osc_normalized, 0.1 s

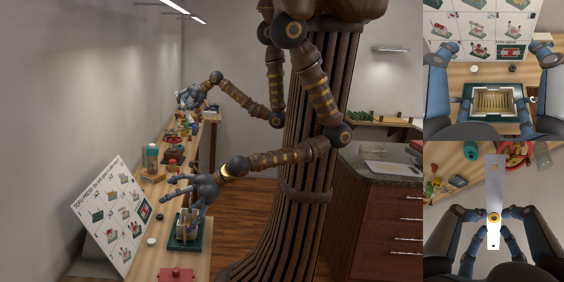R 535 -454 1257, 69 -33 -64, 72 36 59, 44, tips 0 -32 178, 33 2 178, 2 32 177, -31 -2 177. L 442 338 1033, 78 -1 -62, 44 -70 56, 195, tips 0 107 178, 106 0 179, 0 -107 179, -107 0 179. Base. Camera 293 1374 1659, 3 -94 -33, -100 -5 4

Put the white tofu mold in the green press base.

[0.000, 0.000, 0.000, 0.000, 0.000, 0.000, 0.70, 0.000, 0.000, 0.000, 0.000, 0.000, 0.000, 0.000, 0.000, 0.000, 0.000, 0.000, 0.000, -0.057, -0.003, 0.069, 0.000, 0.000, 0.000, -1.00, 0.000, 0.000, 0.000, 0.000, 0.000, 0.000, 0.000, 0.000, 0.000, 0.000, 0.000, 0.000, 0.000, 0.000, 0.000]
